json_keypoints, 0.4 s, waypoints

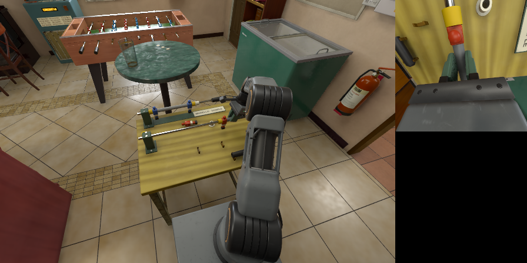R 561 -194 93, 0 30 -95, 100 1 0, 19. Camera 15 144 692, 63 -17 -76, -26 -97 0
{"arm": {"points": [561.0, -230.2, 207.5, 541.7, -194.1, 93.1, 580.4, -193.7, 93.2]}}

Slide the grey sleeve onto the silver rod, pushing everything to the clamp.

{"arm": {"points": [560.9, -143.8, 206.1, 549.6, -107.0, 92.0, 569.9, -106.7, 91.9]}}
